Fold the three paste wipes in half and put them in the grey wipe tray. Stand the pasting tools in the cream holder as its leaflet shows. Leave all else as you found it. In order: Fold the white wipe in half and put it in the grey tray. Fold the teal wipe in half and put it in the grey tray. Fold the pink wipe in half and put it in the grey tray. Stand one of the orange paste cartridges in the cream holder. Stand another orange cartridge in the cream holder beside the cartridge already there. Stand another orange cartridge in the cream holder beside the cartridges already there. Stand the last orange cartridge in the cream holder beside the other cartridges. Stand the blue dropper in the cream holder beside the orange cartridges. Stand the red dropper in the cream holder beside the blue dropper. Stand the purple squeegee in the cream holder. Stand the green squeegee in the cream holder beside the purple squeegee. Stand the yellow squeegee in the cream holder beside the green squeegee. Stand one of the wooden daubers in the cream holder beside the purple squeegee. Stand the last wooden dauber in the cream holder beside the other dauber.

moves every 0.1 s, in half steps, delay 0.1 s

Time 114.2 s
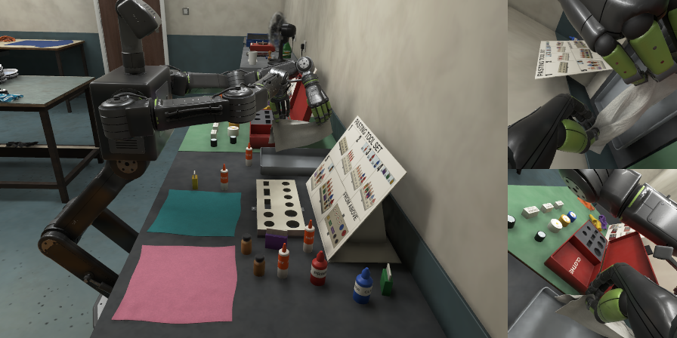C526 R526613593517598507499493600000t516546621i521560625m505556624r488553621l472557609e490570496 L567613594534594507498493600000t516454622i521439625m504441625r488444622l472443609e482584626

R498518496 L500518496502498500500
R500528492504498500500 L502528492504498500500
R500534490506498500500 L502534490504498500500
R498538486506498500500 L500536486506498500500
R498536484504500498500 L500536484506498500500
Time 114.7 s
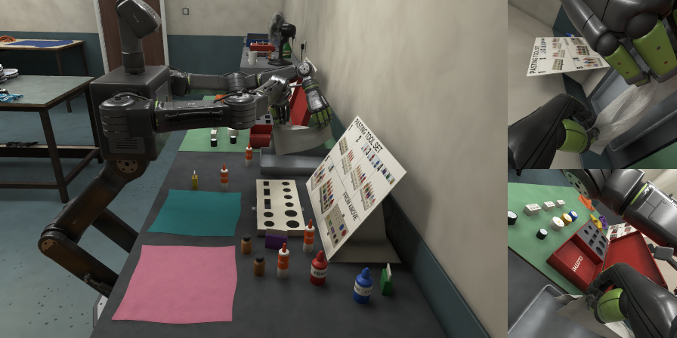C526 R526619593517598510499490600000t516546621i521559625m505556624r488553621l472557609e490575494 L567620593534594509497492600000t516454622i521439625m504441625r488444622l472443609e482587625

R498534484506500498500 L500534482504498500500
R498534482506498500500e502526480 L498534482504498500500
R498534478506498500500e502522476 L498532478506498498500
R498532476506500500500 L498532476506498498500
R498530470506500500500 L498530472506498500500
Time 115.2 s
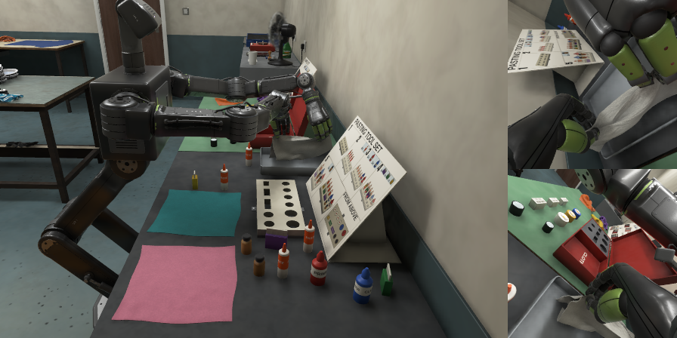C526 R527630588518597515497485599000t516546621i521559625m505556624r488553621l472557609e491583486 L568631588534593515495486599000t516454622i521439625m504441625r488444622l472443609e483592623

R496528466506498500500 L498526468506498500500
R496526464506498500500 L498526464
R498526464504500500500 L498524464504500500500
R498522464504500500500 L498522464506498500500
R496520464504500502500 L498520462e508502480
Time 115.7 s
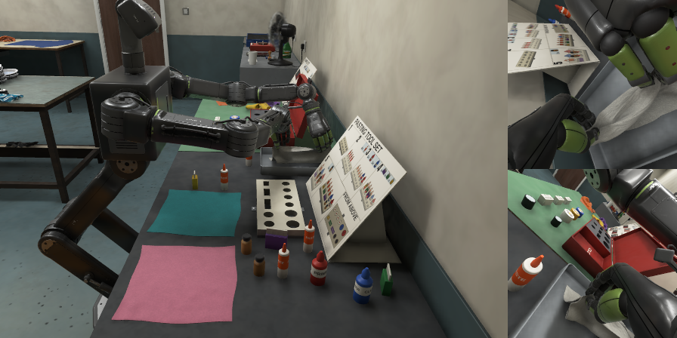C526 R527638580518596520497480598000t516546621i521559625m505556624r488553621l472557609e491590476 L568638580533592520494481598000t516454622i521439625m504441625r488444622l472443609e484595618

R498518462504500500500 L498518462504498498500
R496516462504498500500 L498514462
R496514464 L498514464502500500500
R498512466502500500500 L498512468502500500500
R498508472502500500500 L498508472502500500500
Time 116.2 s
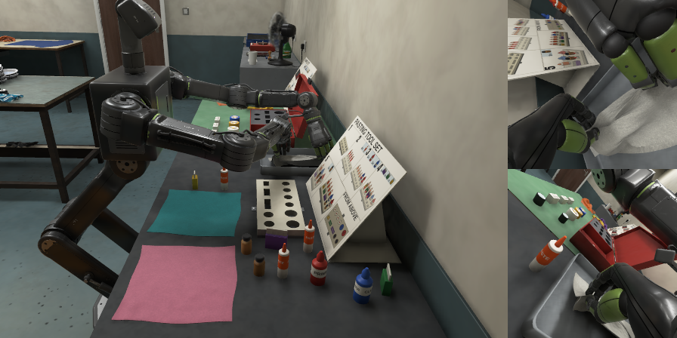C526 R527642571517596523496477597000t516546621i521559625m505556624r488553621l472557609e489594468 L568643571533592523492479597000t516454622i521439625m504441625r488444622l472443609e485596614

R496504478e496504482 L498504478502500500500
R496500488e500496492 L498500488
hold
R498498500
hold
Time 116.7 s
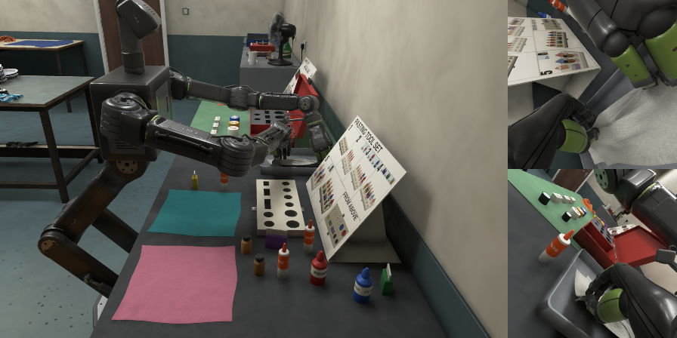C526 R527644566517596524496476597000t516546621i521559625m505556624r488553621l472557609e488595464 L568645567533591524492477597000t516454622i521439625m504441625r488444622l472443609e486597611

hold
hold
hold
hold
R496496500
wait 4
R498494498i499493498m500499500 L498494498
R498492496t501500500i500496499m500502501r500504500l500503500 L496490496t500499499i500504498m500501499r500497500l500497500
R498490496t500484502i500508500m500512501r500510500l500511501 L496488496t499516502i500493500m500491500r500491500l500489501
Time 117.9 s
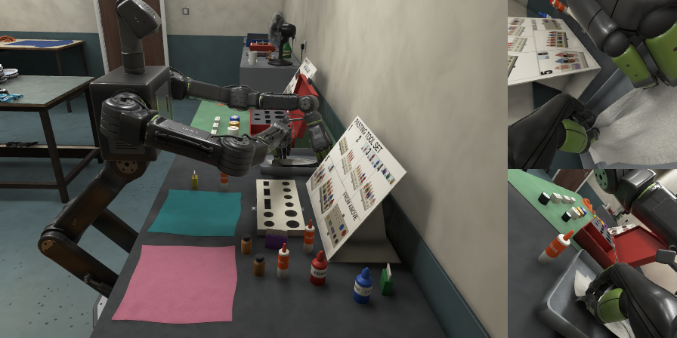C526 R527643567517596524496476597000t515546621i521559625m504557624r488553621l472557609e488594464 L568644567533591524492477597000t516454622i521439625m504441625r488444622l472443609e486597612

R498490496t500476503i500513501m500515501r500515500l500515500 L498488496t499524502i500489500m500487500r500486500l500485500
R498492498t499478503i500513501r500511500 Lt499523502i500488501r500490500
Rt499488501r500510500l501508499 Lt500512501r500491500l501492499
Ri500502500
Rl500502500 Ll500498500
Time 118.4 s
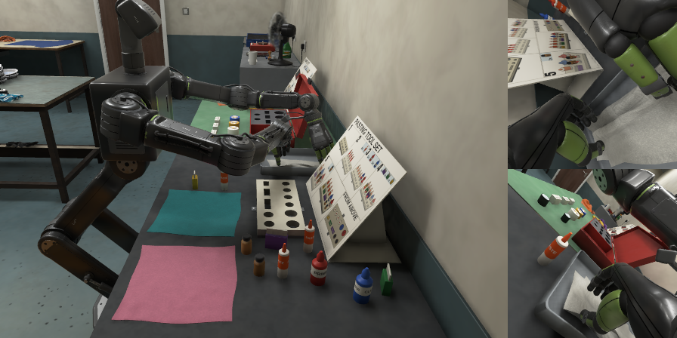C526 R526642566517596524496476597036t515521625i521572625m504572625r487570621l473574609e488594463 L568643566533591524492477597036t515479624i521428625m504428625r488429622l473426609e486596611

hold
hold
R498482494t500497500i500503500m500503500r500504500l500503500 L496480496t500503500i500497500m500497500r500497500l500497500
R496464492t500495500i500506500m500506500r500506500l500506500 L494462494t500506500i500494500m500494500r500494500l500494500
R494448492t500494500i500506500m500507500r500507500l500506500 L494448494t500507500i500494500m500494500r500494500l500494500
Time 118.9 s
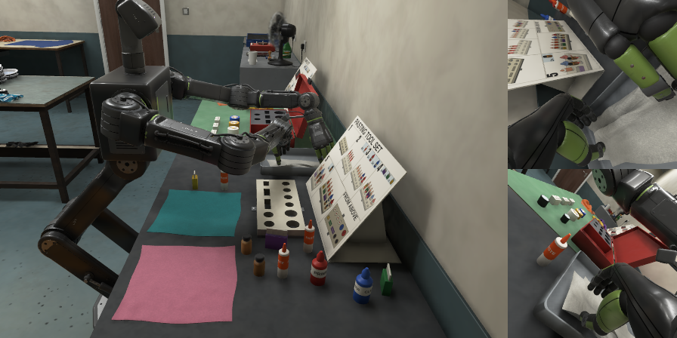C526 R526639566517596524496476597042t515519624i521575626m504575625r487576621l472578609e489592462 L567639566533591524492478597042t515481624i521425625m504425625r488424622l472422609e487595612

R492442492i500504500l500504500 L490444496i500495500m500495500r500495500l500496500
R490438496498500500500t500494500i500505500m500505500r500505500l500504500 L486440498498500502500t500505500i500495500m500495500r500495500l500496500
R484436500496500502500m500504500r500504500l500505500e506454500 L482440502496500504500t500505500i500495500m500495500r500495500l500495500
R474436504492502504500t500494500i500506500m500505500r500505500l500506500 L476442506492502506500t500505500i500495500m500495500r500495500l500495500
R466438506488502506500t500495500m500505500r500504500 L470446512488504506500t500505500i500496500m500496500r500496500l500496500
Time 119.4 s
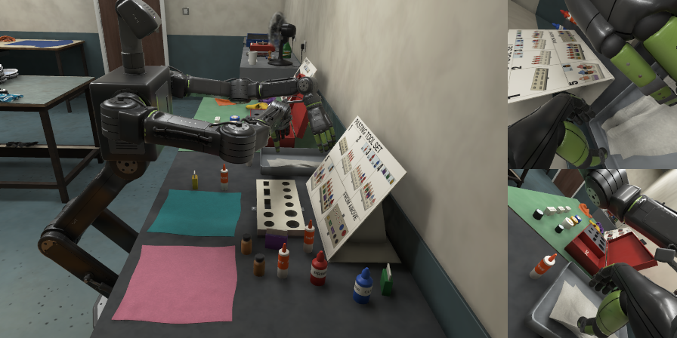C526 R524624565516596522496478598056t515511624i521582626m504582625r487583621l472585609e490584461 L565626566532592522493479598057t515489624i521417625m504417625r488416622l472414609e487590614

R460444508484502506500i500504500r500504500l501501500 L466452514486504508500i500497500m500497500r500497500l501499500
R460450508484502506500t501497500m500503500l500502500 L464460514486504510500t500503500i500498500m500497500r500498500l500498500e490492526
R466462508486502506500l500501500 L470470512486504510500l500499500e492490522
R474472506490502504500l500501500 L476478512490504508500i500499500m500499500l500499500e490496518
R484484502494500502500 L486486506494502504500
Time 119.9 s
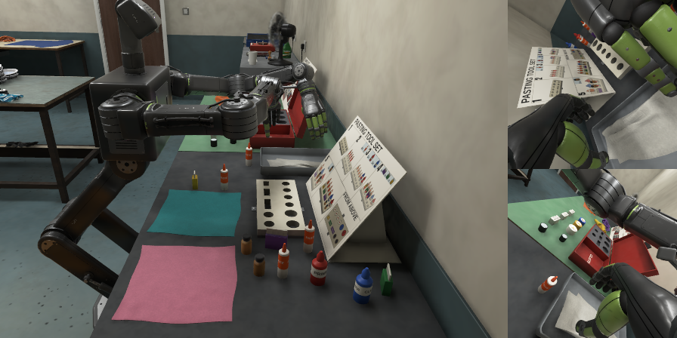C526 R515612567511599509500491600066t515506624i521587626m504587625r487587621l472589609e490570465 L556615569525596509498491600066t515494624i521413625m504413625r487413622l472410609e484587621

R492494500498500502500
hold
hold
Li500499500
Lt516494501i501490499m500496501r500499500
Lt544469494i502473493m500483501r499489499l499497499
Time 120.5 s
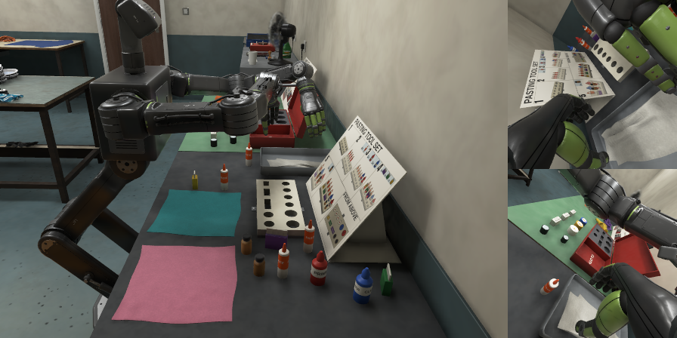C526 R513611567510599507500493600066t515506624i521587626m504587625r487587621l472590609e491568466 L555615570524597507498493600067t515494624i521412625m504412625r487413622l472410609e484587623

Lt554444478i504457482m500461495r498472496l496490496
Lt536427460i504461479m501446481r496453483l491477487
Lt501431455i504473480m501455477r496461482l490472479
Lt483454468m500479487l493480484
Lt488482488i501496496m500495495r499490491
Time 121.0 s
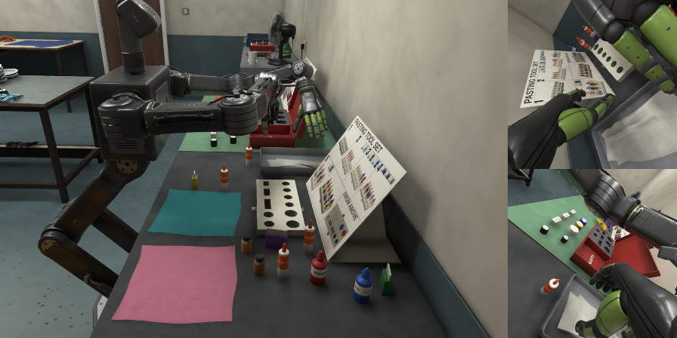C526 R513611567510599507500493600066t515506624i521587626m504587625r487587621l472590609e491568466 L555615570524597507498493600037t570408581i526361602m504352607r483364606l463385594e484587623

Lt495499501i496510510m500508507r500496496l498496496
Lt497514511i491539526m499542519r501519512l499503502
Lt488528513i491571527m500588503r504573515l505541516
Lt476540508i496578513m502592466r507596480l514574498
Lt469542496i499550501m503558454r506573453l515570469
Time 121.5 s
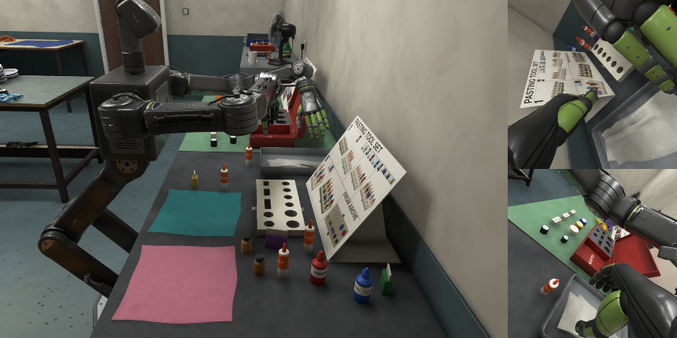C526 R513611567510599507500493600066t515506624i521587626m504587625r487587621l472590609e491568466 L555615570524597507498493600000t555411586i518397625m503399625r484388618l462391599e484587623

Lt476530493r504528454l504537458
Lt487515495i499505499l504509472
Lt494506498i500504499m500501494r500500492l503501490
L498500500t497503498i500504499m500500495l502500496
R494494492 L506508508498500496500i501504499m500499496
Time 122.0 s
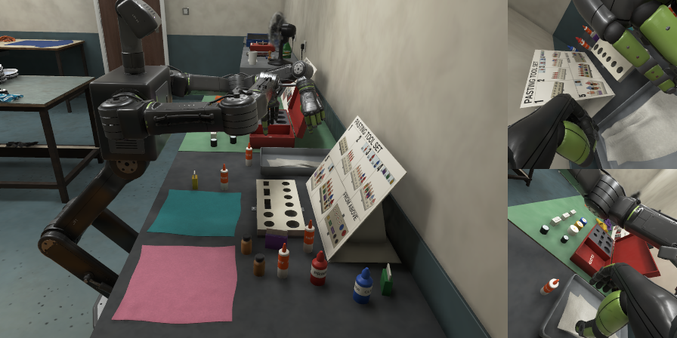C526 R513611567510599507500493600066t515506624i521587626m504587625r487587621l472590609e491568466 L555615570524597507498493600000t523453582i516448626m506457578r490460568l476462562e484587623

R490492484498500502500 L518518518496502492500
R484490476496500504500 L528530528496502490500t499501500
R480488470496500504500 L532540532496502490500
R478488462496500504500 L534546530496502490500
R474490456496500504500 L536550526496502492500
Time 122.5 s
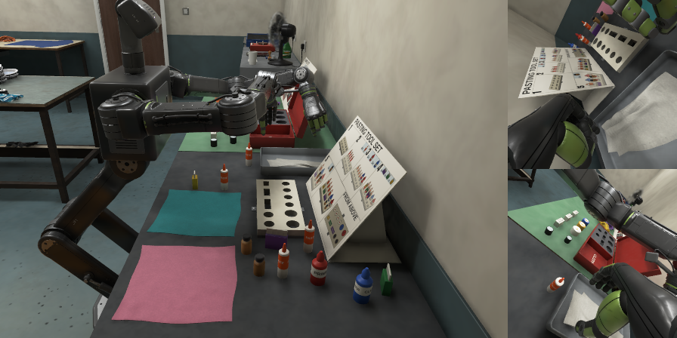C526 R511609563508600505500495600066t515506624i521587626m504587625r487587621l472590609e490567462 L561621575530595504499496600000t521456580i517452625m506456574r490460566l478461560e483591623

R474494452498500506500e488494458 L536552520498500494500
R471496450498500506500 L534554514
R471498448498500504500 L530552512
R473498450498500504500 L526546508
R478498458498500504500 L520538504
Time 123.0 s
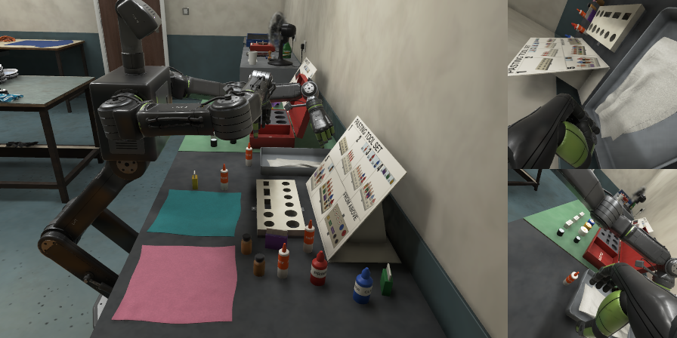C526 R504608550504600503500497600066t515506624i521587626m504587625r487587621l472590609e486565451 L571636581534594501500499600000t521456580i517452625m506456574r490460566l478461560e485594616

R482498468 L514530502
R490498482 L506514502
L500502500
hold
hold
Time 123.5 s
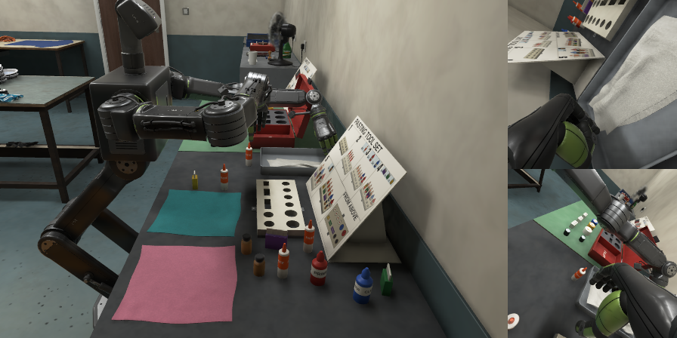C526 R501608543503600502501498600066t515506624i521587626m504587625r487587621l472590609e484566444 L575643582534594501500499600000t521456580i517452625m506456574r490460566l478461560e488593608

hold
hold
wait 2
L492498500
hold
hold
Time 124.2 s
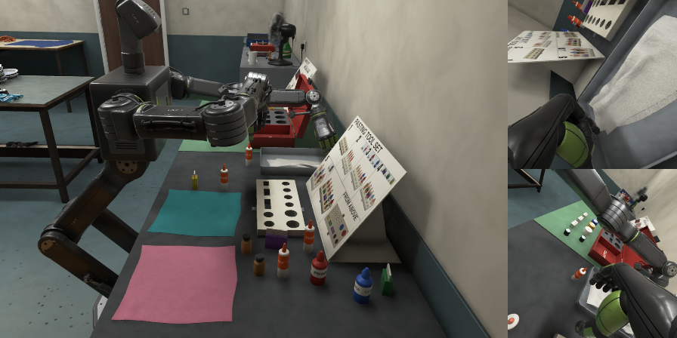C526 R501608544502600502500498600066t515506624i521587626m504587625r487587621l472590609e484566445 L575643582534594502500498600000t521456580i517452625m506456574r490460566l478461560e488593609

L496496498
hold
L498498498
L498504498500500496500
L498510498500502490500
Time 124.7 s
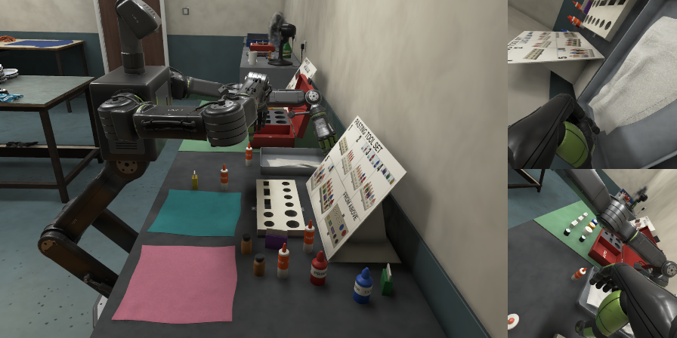C526 R501608544502600502500498600066t515506624i521587626m504587625r487587621l472590609e484566445 L575643582534594502500499600000t521456580i517452625m506456574r490460566l478461560e487594610

L498518498498502486500
L502520496498500484500
L502518498498500486500
L500512498498502488500
hold
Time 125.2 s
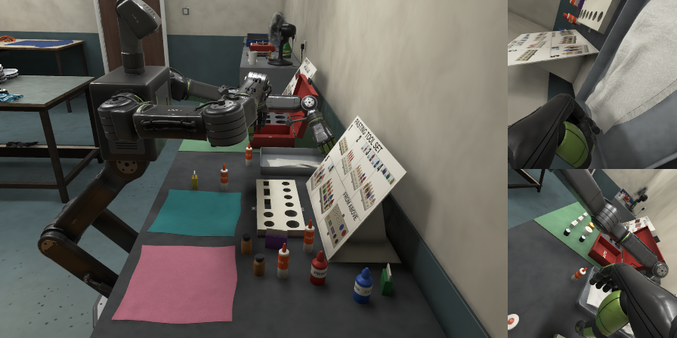C526 R501608544502600502500498600066t515506624i521587626m504587625r487587621l472590609e484566445 L576648581544590500500500600000t521456580i517452625m506456574r490460566l478461560e484601614

L498500498500500498500
hold
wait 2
L496498500
L496500500
L496502500
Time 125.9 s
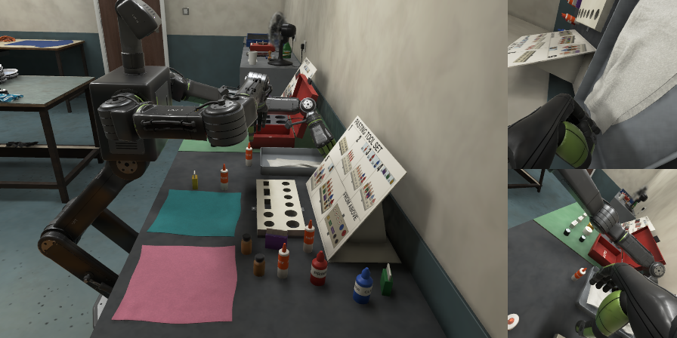C526 R501608544502600502500498600066t515506624i521587626m504587625r487587621l472590609e484566445 L576649581547588500501500600000t521456580i517452625m506456574r490460566l478461560e483602615

L498502498
L498502498
L498502498
L496502500
L496502500
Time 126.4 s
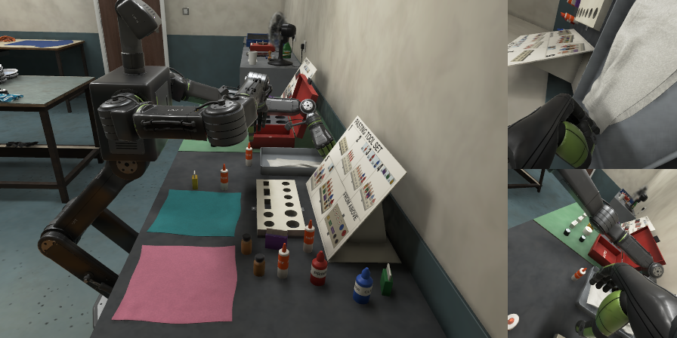C526 R501608544502600502500498600066t515506624i521587626m504587625r487587621l472590609e484566445 L576650581547588500501500600000t521456580i517452625m506456574r490460566l478461560e484602614

hold
L498500498
L498502498
L498502498
L496502498
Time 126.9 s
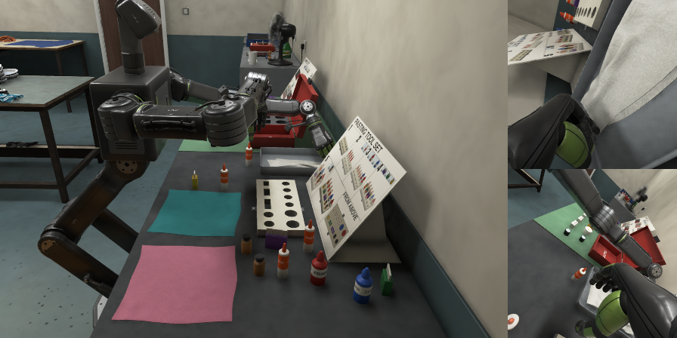C526 R501608544502600502500498600066t515506624i521587626m504587625r487587621l472590609e484566445 L576651581547588500501500600000t521456580i518452625m506456574r490460566l478461560e484603614

L496502500
L498498500
hold
hold
Li499500500
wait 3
L500496500
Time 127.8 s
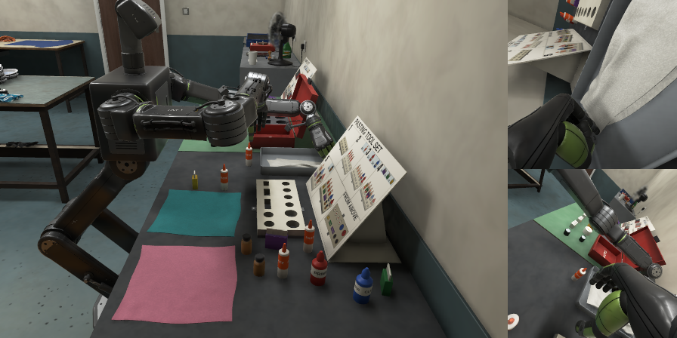C526 R501608544502600502500498600066t515506624i521587626m504587625r487587621l472590609e484566445 L576651581547588500501500600000t521456580i517452624m506456574r490460566l478461560e484603613

L502496500
L504498498
L506496498
L506496498
L504498498
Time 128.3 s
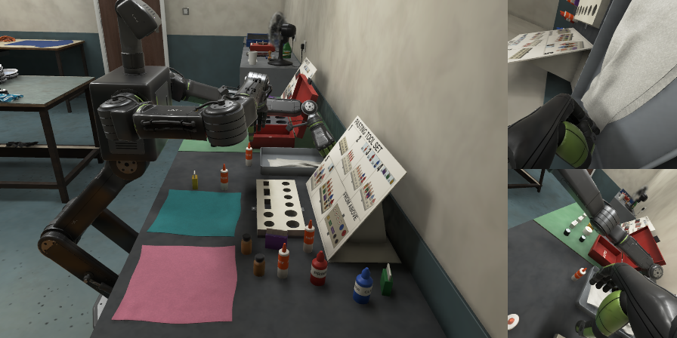C526 R501608544502600502500498600066t515506624i521587626m504587625r487587621l472590609e484566445 L578651581547588500501500600000t521456580i517452624m506456574r490460566l478461560e485601610

L504498498
L504496500
L504496500i500499500
L504496500
L504498500
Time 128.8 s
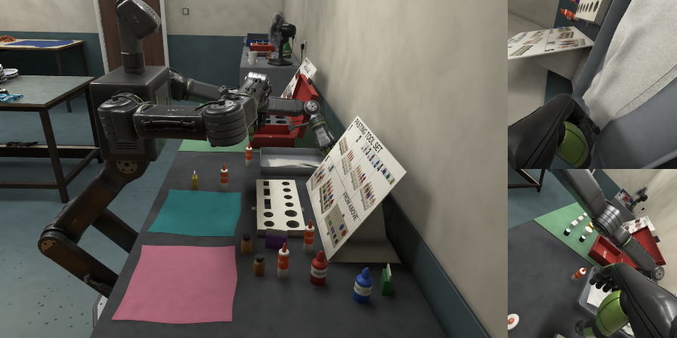C526 R501608544502600502500498600066t515506624i521587626m504587625r487587621l472590609e484566445 L580651581547588499501500600000t521456580i517453624m506456574r490460566l478461560e487599607

L504496498i500498501
L502496498i500498501
hold
hold
Li499499500
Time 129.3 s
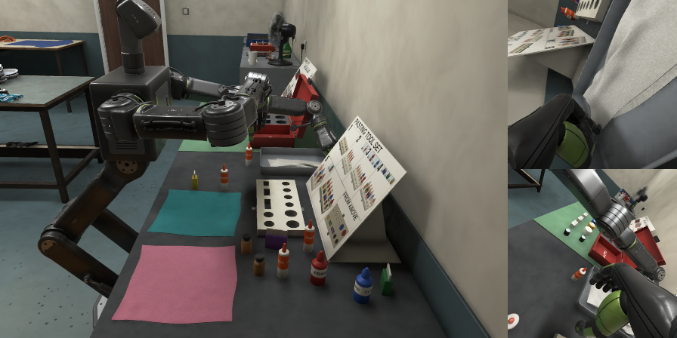C526 R501608543502600502500498600066t515506624i521587626m504587625r487587621l472590609e484566445 L582651581547588499501500600000t521456580i518453624m506456574r490460566l478461560e490593600

hold
hold
Li500501500
hold
hold
Li500499500
